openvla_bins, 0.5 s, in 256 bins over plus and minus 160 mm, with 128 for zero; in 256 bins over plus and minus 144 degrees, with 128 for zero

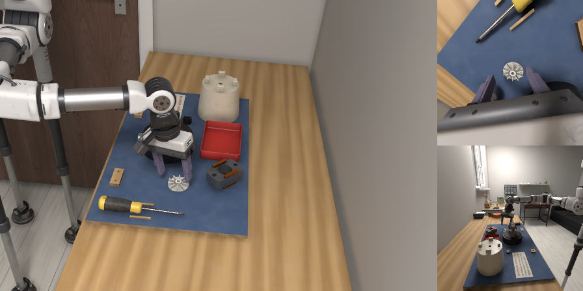R -110 67 1143, 9 79 61, -90 -19 38, 66. Base. Camera 827, 8 -79 -61

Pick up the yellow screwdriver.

101 124 83 137 165 133 128 128 128 128
